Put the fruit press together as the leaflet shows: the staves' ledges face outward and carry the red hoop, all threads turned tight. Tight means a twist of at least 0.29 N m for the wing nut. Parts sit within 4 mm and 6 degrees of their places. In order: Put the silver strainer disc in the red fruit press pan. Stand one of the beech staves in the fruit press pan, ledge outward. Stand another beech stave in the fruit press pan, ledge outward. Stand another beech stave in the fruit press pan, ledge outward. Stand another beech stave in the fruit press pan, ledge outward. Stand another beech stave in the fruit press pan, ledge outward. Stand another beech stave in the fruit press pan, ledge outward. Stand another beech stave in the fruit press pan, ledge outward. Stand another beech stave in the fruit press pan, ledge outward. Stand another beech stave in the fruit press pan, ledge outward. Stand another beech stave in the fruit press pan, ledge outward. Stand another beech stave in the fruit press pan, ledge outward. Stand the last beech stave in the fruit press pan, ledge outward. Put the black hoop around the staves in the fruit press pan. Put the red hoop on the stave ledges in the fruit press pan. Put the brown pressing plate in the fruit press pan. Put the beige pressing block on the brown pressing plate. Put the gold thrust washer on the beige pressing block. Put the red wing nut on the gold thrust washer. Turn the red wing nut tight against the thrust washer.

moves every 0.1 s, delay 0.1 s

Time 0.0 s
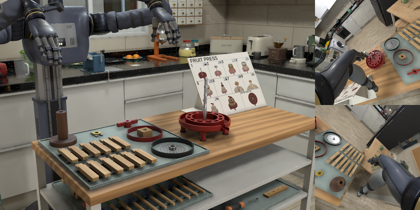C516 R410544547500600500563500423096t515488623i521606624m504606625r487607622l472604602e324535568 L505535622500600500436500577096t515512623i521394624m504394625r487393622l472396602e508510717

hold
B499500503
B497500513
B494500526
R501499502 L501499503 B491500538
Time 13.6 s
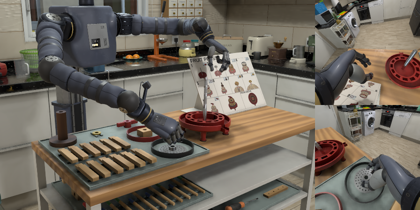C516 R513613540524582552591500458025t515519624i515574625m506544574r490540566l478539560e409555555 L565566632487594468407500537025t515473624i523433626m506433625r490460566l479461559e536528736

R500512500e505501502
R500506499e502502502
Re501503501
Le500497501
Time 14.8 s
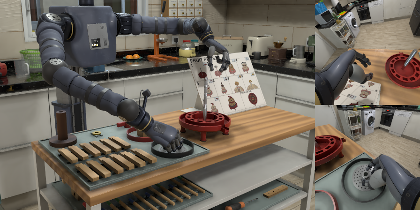C516 R513619540524582552591500458018t516523624i515569626m506544574r490540566l478539560e411557556 L565566632487594468407500537025t515473624i523433626m506433625r490460566l479461559e536527737

Rt499504500i500495500
Rt499504500i500494500
Rt499505500i500494500
Rt499505500i500496500
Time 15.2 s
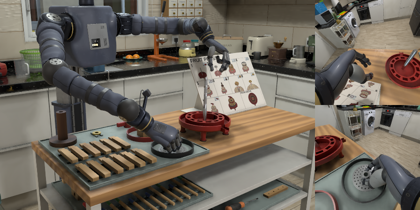C516 R513619540524582552591500458013t516527625i515565626m506544574r490540566l478539560e411557556 L565566632487594468407500537025t515473624i523433626m506433625r490460566l479461559e536527737

Rt499502499i500496499
Rt500507498i501491497m500500499r500500498l501500499
Rt500513496i502485495m500500497r500500497l501500497
R499499500t501515496i503484495
R499495500m500500497r500500497l501500497
R500487500t500512497i502487496m500500497r500500497l501500497
R501477500500500500500t501511497i501489496m500500497
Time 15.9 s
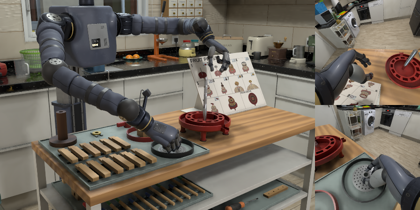C516 R513619540524582552591500458010t515528624i516562626m506544571r490540563l479539557e410556556 L565566632487594468407500537025t515473624i523433626m506433625r490460566l479461559e536527737

R502466503500501500500t502513497i501487496m500500497r500500497l500500498
R505457508500502500500t503514496i502486495m500500497r500500497l500500498
R507450511500503500500t503515496m500500497l500500498
R509445514500504500500m500500497r500501498l500501498e493467489
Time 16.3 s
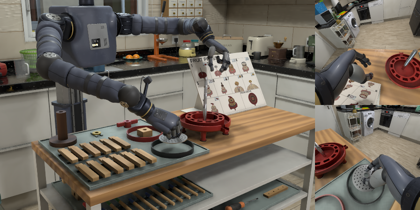C516 R514605541525582552590500457010t515528624i515562625m506544568r490540560l479539554e407549552 L565566632487594468407500537025t515473624i523433626m506433625r490460566l479461559e536527737

R510443516500504500500m500500497e496465491
R510442516500504500500m500500497r500501498e498468494
R509444516500504500500e500470496
R510445517501505500500m500501499r499501499l500501499e505470497
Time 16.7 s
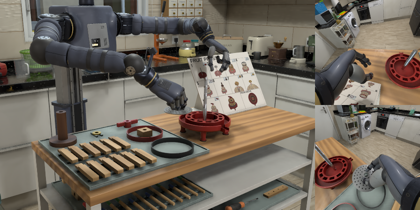C516 R518581547528582550587500451010t515528624i515562625m506544564r491541558l479540552e405535549 L565566632487594468407500537025t515473624i523433626m506433625r490460566l479461559e536527737

R514452521501505500500
R519463529500504500500
R525477538500504501500r500502499l500501500
R529491544500504501500
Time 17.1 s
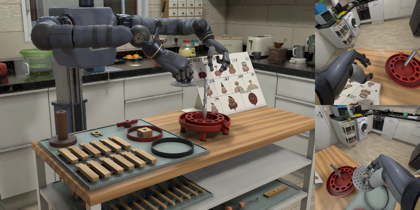C516 R525561557531582548584500445011t515528624i515562625m507545563r490541557l478541551e408524548 L564566632487594468407500537025t515473624i523433626m506433625r490460566l479461559e536528737

R532496548500504500500e533490512
R533496549500505499500e535489515
R530495546500505499500e535490517
R525497540500504500500e531496517
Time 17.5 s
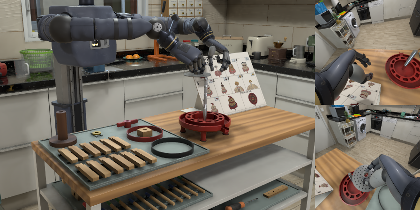C516 R539558577534582546580500440011t515528624i515562625m507545563r490543556l478542551e423519554 L565566632488594468407500537025t515473624i523433626m506433625r490460566l479461559e536527737

R518501529500503500500e524499514
R509509515e514504508
R503511504e505504503
R500508500
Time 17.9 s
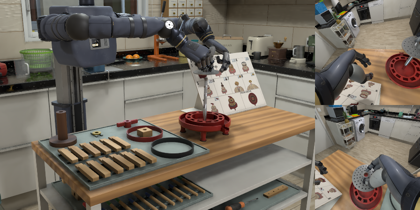C516 R547559590536582544577500437011t515528624i515562625m507545563r490543556l478542551e433519559 L565566632487594468407500537025t515473624i523433626m506433625r490460566l479461559e536527737

R499504500
R499501501
hold
hold
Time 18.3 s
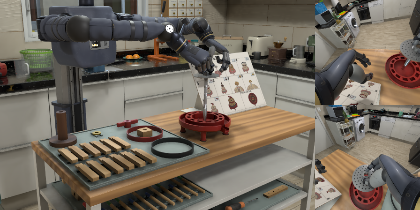C516 R547562590536582544577500437011t515528624i515562625m507545563r490543556l478542551e433520560 L565566632487594468407500537025t515473624i523433626m506433625r490460566l479461559e536527737

hold
R499501499
R500502499
R500505499
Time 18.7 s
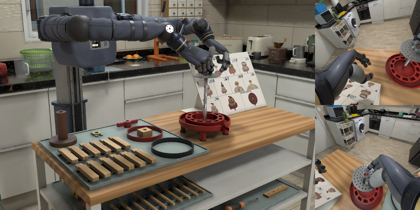C516 R547562590536582544577500437011t515528624i515562625m507545563r490543556l478542551e433520559 L565566632487594468407500537025t515473624i523433626m506433625r490460566l479461559e536527737

R500507500
R499509500
R499510500
R499515500
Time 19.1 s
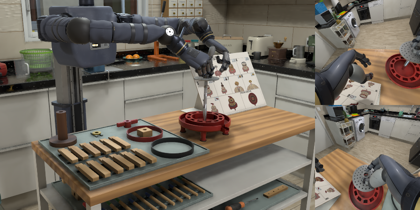C516 R547565590536582544577500437011t515528624i515562625m507545563r490543556l478542551e434522559 L565566632487594468407500537025t515473624i523433626m506433625r490460566l479461559e536528737

R500521500
R500528500
R500532500t503515496i502486496e502513502
R500533500e503515503
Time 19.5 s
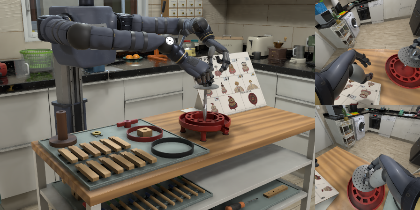C516 R547575589536582544577500437011t515528624i515562625m507545563r490543556l478542551e434527560 L565566632487594468407500537025t515473624i523433626m506433625r490460566l479461559e536528737

R499532500e502518503
R499533500e503518504
R500534500
R500533500
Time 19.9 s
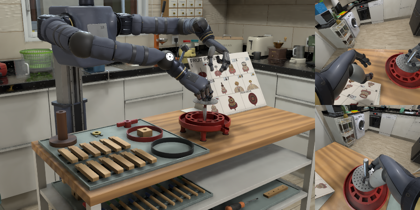C516 R547589589536582544577500437010t516528624i515562626m507545563r490543556l478542551e435534561 L565566632487594468407500537025t515473624i523433626m506433625r490460566l479461559e536527737

R500533500
R500530500
R499526500
R499518500
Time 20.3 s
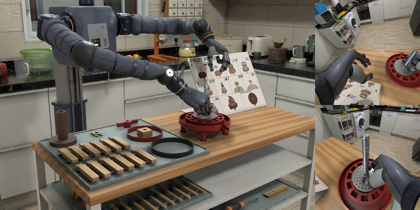C516 R547604589536582544578500437010t516528624i515562626m507545563r490543556l478542551e436543564 L565566632487594468407500537025t515473624i523433626m506433625r490460566l479461559e536527737

R500511501
R500504500
hold
hold
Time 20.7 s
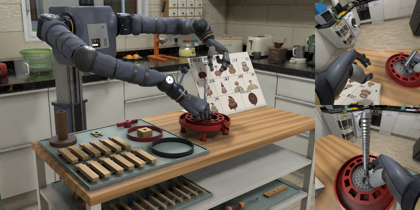C516 R547609590536582544578500437010t516528624i515562626m507545563r490543556l478542551e436546565 L564566632487594468407500537025t515473624i523433626m506433625r490460566l479461559e536527737

hold
R500500499
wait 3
R500501500t501509498i501491498
R500502500t500502500i500498500
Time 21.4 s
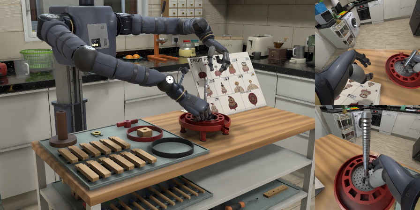C516 R547609590536582544577500437011t516528624i515562626m507545563r490543556l478542551e436546565 L565566632487594468407500537025t515473624i523433626m506433625r490460566l479461559e536527737

Rt500499500i500501500
Rt501498500i500502500
Rt501497499i500503499
Rt501494499i500508499m500500502r500499502l500499501
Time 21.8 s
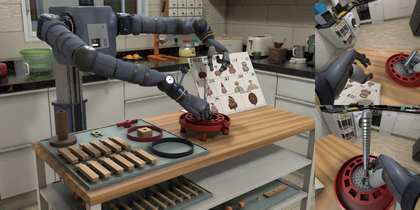C516 R548609590536582544577500437014t516526624i515565626m507545563r490543556l478542551e436547565 L565566632487594468407500537025t515473624i523433626m506433625r490460566l479461559e536527737

Rt500491500i500510500m500501504l500500503
Rt499495500i500508500m500499506r500498508l500499504
R499502499m500500506l501497504
Rm500499505r500499507l501498505
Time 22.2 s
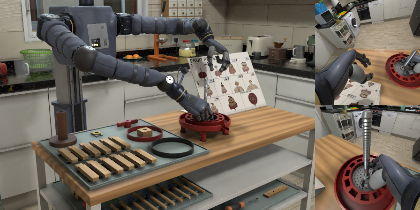C516 R547609590536582544577500437026t516519624i515574626m507545568r490540560l478541554e436547565 L564566632487594468407500537025t515473624i523433626m506433625r490460566l479461559e536527737

Rm500499505r500500507
Rr500500508l501500504
Rr500501507l501500504
R500503496r500503506
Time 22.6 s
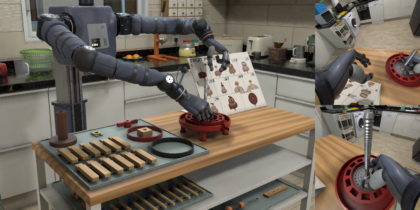C516 R547609590536582544577499437025t515519624i515575625m507543574r490538568l479539560e436547565 L564566632488594468407500537025t515473624i523433626m506433625r490460566l479461559e536527737

R499501495501500501500r500502505l500500502
R497497493m500500501r500502504
R494491490l500500499
R490480488l500500498
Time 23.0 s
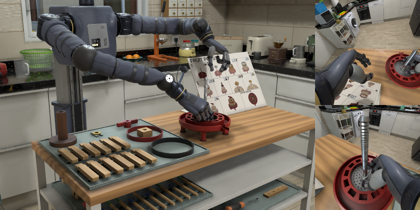C516 R547608588536583544577500436025t515519624i515575625m507543574r490540573l479539562e436546565 L565566632487594468407500537025t515473624i523433626m506433625r490460566l479461559e536527737

R487471485r500500495
R486467485r500499494e483477484
R486467484r500500497e483475485
R487468483r500500498
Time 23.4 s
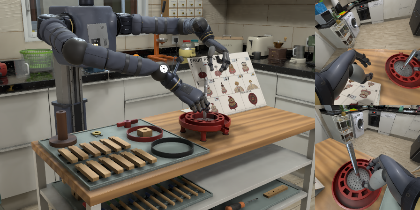C516 R540594581536582544577500436025t515519624i515575625m507543574r490540568l479539560e427536557 L564566632487594468407500537025t515473624i523433626m506433625r490460566l479461559e536527737

R488472484r500500498
R490477487
R492483492
R496491496
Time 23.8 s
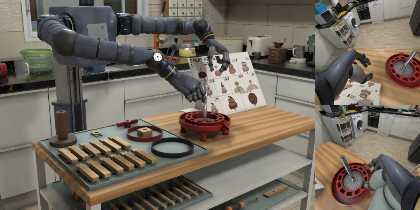C516 R536584575536582544577500437025t515519624i515575625m507543574r490540566l479539560e422530553 L565566632487594468407500537025t515473624i523433626m506433625r490460566l479461559e536527737

R499497499
hold
hold
hold
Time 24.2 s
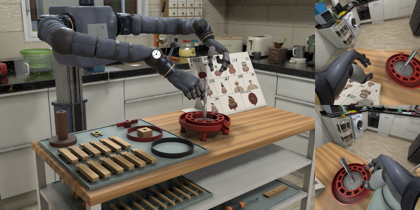C516 R536583575535582544577501437025t515519624i515575625m507543574r490540566l479539560e421530553 L565566632487594468407500537025t515473624i523433626m506433625r490460566l479461559e536527737

hold
Rt500498501i500503501m500500502
Rt499490502i502512502m499503518
Rt500479501i504521501m498521540
Rt500473499i505526498m499545547
Rt500478497i506519497m501554533
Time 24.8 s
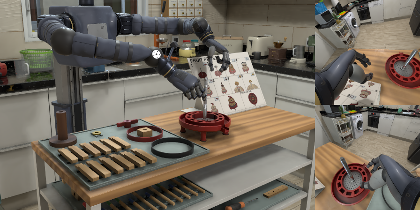C516 R536583575536582544577501437042t515510626i517586627m505546594r490540566l479539560e421530553 L565566632487594468407500537025t515473624i523433626m506433625r490460566l479461559e536527737

Ri505510497m502542512
Rm501524500
hold
hold
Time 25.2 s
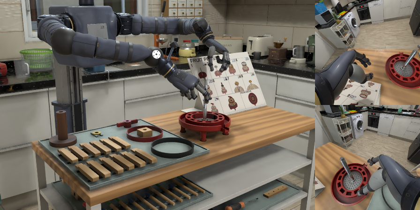C516 R536583575536582544577501437096t515488623i523603625m506602626r490540566l479539560e421530553 L565566632487594468407500537025t515473624i523433626m506433625r490460566l479461559e536527737

R497494496498497500500t500512502i501495500m500492500
R493485491495494500500t500517502i501491500m500488500
R486472483491489500500t500515501m500488500
R480462478488484500500t500510500m500488500
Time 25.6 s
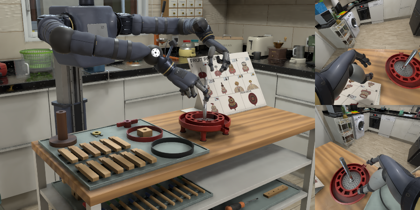C516 R534580573534584543580498440085t515497625i524596627m506599625r490540566l479539560e420528552 L565566632487594468407500537025t515473624i523433626m506433625r490460566l479461559e536527737

R477457473486481500500t500509499i500494498m500488500
R475460471485480501500t500513500i500491500m500488500e479481494
R472471467485479501500t500512500i500489500m500488500
R468482463485479500500t500511500i500488500m500488500
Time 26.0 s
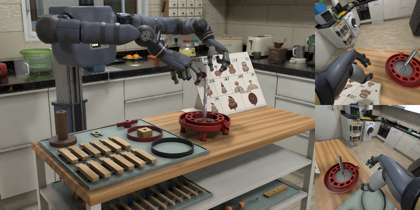C516 R524563561523592532593489464060t515511624i524587625m506584625r490540566l479539560e410519549 L564566632487594468407500537025t515473624i523433626m506433625r490460566l479461559e536527737

R465493459485479500500t500509500i500488500m500489500
R464499457484479500500t500502500i500489500m500495500
R466510461484479501500t500502500i500495500m500496500e483508497
R470521466485480501500e486509498
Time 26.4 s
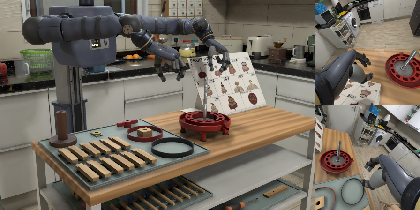C516 R509559544515597516599485498035t515522625i524573626m506571625r490540566l479539560e399521547 L565566632487594468407500537025t515473624i523433626m506433625r490460566l479461559e536527737

R476535473485480500500t501507499i499498499m500496499r500500499l500500499e490514499
R480546477484480500500t500502500i500498500m500499500r500501500
R481550479484480501500t501506499i500495499m500497499r500500499l500500499
R481552480485480501500t500498500i500500501m500502500r500500501l500500501
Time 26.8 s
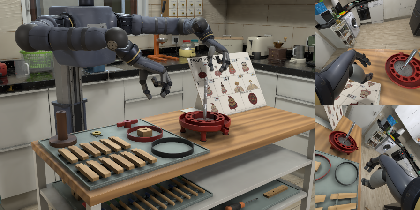C516 R497573530513599497595489530028t515526624i523569625m506568625r490540566l479539559e395527546 L565566632487594468407500537025t515473624i523433626m506433625r490460566l479461559e536528737

R484550483487482500500i500501500l500500501
R487546487489485500500e502515502
R492539492492491500500e503513502
R497533496496496500500e504514503
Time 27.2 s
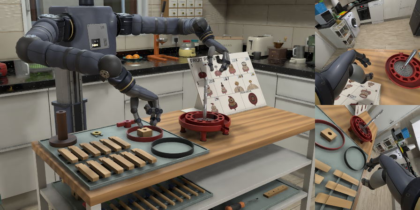C516 R490597522515597481582499557030t515524624i524569625m506570625r490540567l479539560e395537547 L565566632487594468407500537025t515473624i523433626m506433625r490460566l479461559e536527737

R499528499
R499522500
R500514501
R500507500
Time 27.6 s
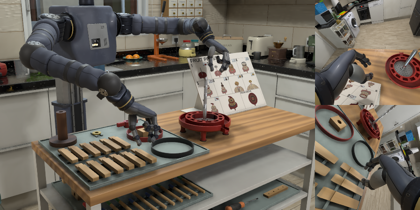C516 R489607521515597479581500558031t515524624i524569625m506570625r490540567l479539560e396541548 L565566632487594468407500537025t515473624i523433626m506433625r490460566l479461559e536527737

hold
hold
hold
hold
R500505501
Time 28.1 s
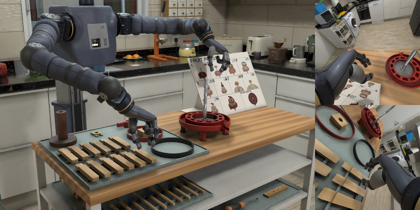C516 R489609521515597479581500558031t515524624i524569625m506570625r490540567l479539560e396542549 L565566632487594468407500537025t515473624i523433626m506433625r490460566l479461559e536527737

R500510502
R501513502
R501514501
R501513501
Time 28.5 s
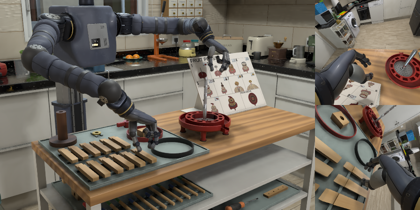C516 R490613522515597479581500558031t515524624i524569625m506570625r490540567l479539560e397544549 L565566632487594468407500537025t515473624i523433626m506433625r490460566l479461559e536527737

R502509501
R502506501
R502505502
hold
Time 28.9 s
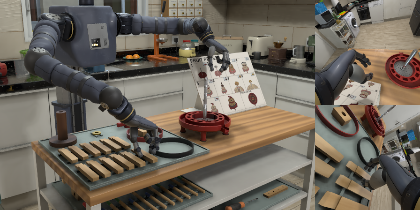C516 R490617522515597479581500558031t515524624i524569625m506570625r490540567l479539560e399547550 L565566632487594468407500537025t515473624i523433626m506433625r490460566l479461559e536527737

hold
R500500500
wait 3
Rt500504500i500496500m500496500
hold
Rt500504500i500496500m500496500
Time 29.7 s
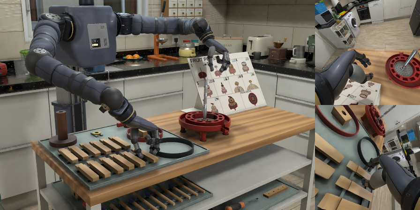C516 R491618522515597479581500558030t515524624i524569625m506569625r490540567l479539560e399547550 L565566632487594468407500537025t515473624i523433626m506433625r490460566l479461559e536527737

Rt500504500i500495500m500496500
Rm500496500
Rt500503500i500495500m500496500
Rt500501500i500499500m501500500r500500499
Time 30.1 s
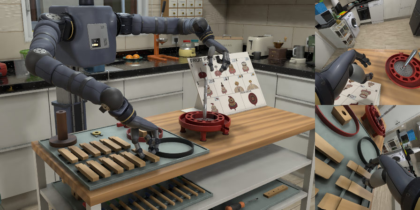C516 R491618522515597479581500558020t515529624i524563625m506564625r490540567l479539560e399547550 L565566632487594468407500537025t515473624i523433626m506433625r490460566l479461559e536527737

Rt500507498i499497499m500498499r500500498l500500499
Rt501513496i499495498m500496498r500500497l501500497
Rt501514496i499494498m499494498r500500497
R500497500t501514496i499493497m500493497r500500497 L499496500
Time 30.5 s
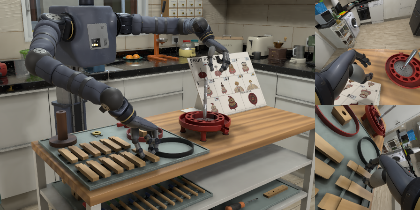C516 R491618522515597479581500558018t515530624i524562625m506564625r490540564l479539558e399547550 L565566632487594468407500537025t515473624i523433626m506433625r490460566l479461559e536527737

R500493500i499492498r500500497l501500497 L498489500500501500500
R500485502r500500497 L493483499502506498500
R499476505501499501500i499493498r500500497e495485495 L485480497504513497500
R499470510502496504500r500500497l500500498e499480495 L476482494506520495500
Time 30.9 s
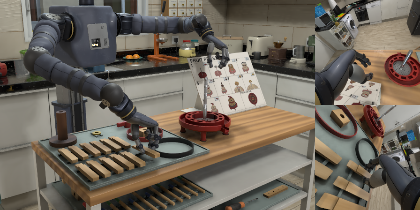C516 R491613523515597479581500559018t515530624i524562625m507563625r491540561l480539555e398546550 L562561631487595471410501543025t515473624i523433626m506433625r490460566l479461559e536526736

R500468517503494506500 L470488492508525493500
R500469524504492508500 L466493491509528493500
R500470527505491509500r499501498l500501498 L465495491509530493500
R500470529506491509500 L464495490509530493500
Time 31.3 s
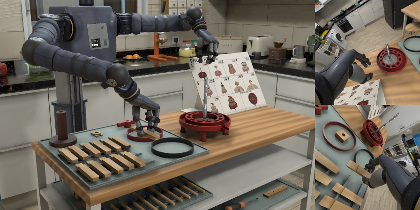C516 R490600531508599485575504566018t515530624i524562625m507563625r491540559l479539553e398538548 L549556629489599488432502574025t515473624i523433626m506433625r490460566l479461559e537522734

R500470529506491510500 L463495491510530493500e502488483
R500472530505491510500 L463494491510530492500e502489481
R499476532505491509500t502513496r500502499l500501499 L464494491509530492500e501490477
R499480536506491509500e514490502 L463495491509529493500
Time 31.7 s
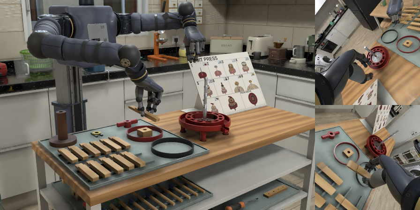C516 R490587545495600493564509576018t515530624i524562625m507563625r490541557l479540552e403532548 L533554625499600505472495596025t515473624i523433626m506433625r490460566l479461559e538518726

R500484538506491510500e516490504 L463495492509529493500
R500486539506490510500e518492505 L463495492509530493500
R499487539506490509500 L463496492510530493500
R499487539505491509500 L463495492510529493500
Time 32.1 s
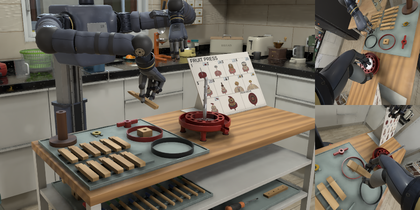C516 R489581562482598500551510586018t516530624i524562625m507563625r490542556l478541551e410528549 L518552622516597516515482597025t515473624i523433626m506433625r490460566l479461559e538513715

R500486539505491509500 L462494492509529493500
R500486539506491509500 L462495492509530493500
R499486540506491510500 L463495493509530493500
R499487540505491510500e524495510 L463496493509529493500
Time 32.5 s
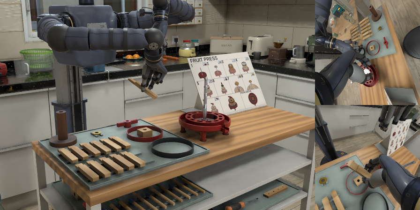C516 R488574579468595504537508592018t516530624i524562625m507563625r490542556l478541551e419527552 L502550619535592518553465578025t515473624i523433626m506433625r490460566l479461559e535509700

R500488540505491509500e524494511 L463496493510529492500
R499487540505491509500 L463495494510529492500
R499487539506491509500 L463495494509530493500
R499487538506491509500 L463495494509530493500
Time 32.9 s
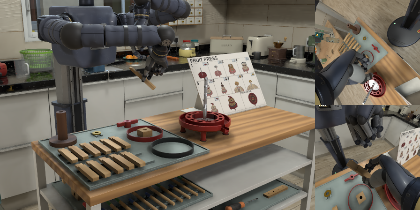C516 R488569596454589506523506597018t516530624i524562625m507563625r490542556l478541551e429525557 L486547616552585511575448542025t515473624i523433626m506433625r490460566l479461559e527505683

R499488537505491509500 L463496495509529493500
R499491530504493507500 L469498495508526493500e475490470
R500495519502496504500 L478501496507521495500e479489479
R500497509501498502500 L490507496505514497500e487489490
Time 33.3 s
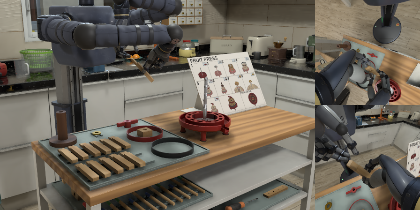C516 R487564610444583505511501599018t516530624i524562625m507563625r490542556l478541551e438526563 L472546613563578497578437502025t515473624i523433626m506433625r490460566l479461559e517501668

L503513497502507498500e497493500
L511515499
L513514500
L509510500
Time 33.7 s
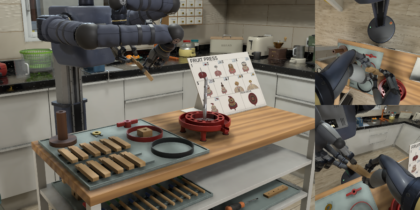C516 R487563612443582505510500600018t516530624i524562625m507563625r490542556l478541551e440526564 L474551612564576494576435493025t515473624i523433626m506433625r490460566l479461559e514499666

L504506500
L501502500
hold
L500500500
